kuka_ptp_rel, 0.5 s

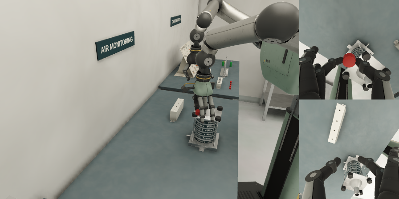R joints 130 45 -122 125 -72 21 -17, 441 -225 276, 0 1 -100, -100 -5 0, 39, tips 0 -29 145, 23 97 134, 0 28 147, -23 101 131. L joints 115 23 -113 111 -69 17 -82, 479 83 233, 1 0 -100, 20 -98 0, 25, tips 0 23 144, 23 -78 145, 0 -20 146, -23 -78 145. Torso joints 779. Base. Camera 721 896 681, -2 -90 -43, -100 3 -1

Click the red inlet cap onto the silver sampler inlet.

R: PTP_REL {A1 -0.16, A2 -0.11, A3 -0.04, A4 -0.06, A5 0.10, A6 -0.14, A7 0.05}
R: GRIP(39.5)
L: PTP_REL {A1 1.17, A2 -8.55, A3 7.19, A4 3.59, A5 -0.85, A6 2.40, A7 13.68}
L: GRIP(10.2)
SET_torso({t1 1.1})
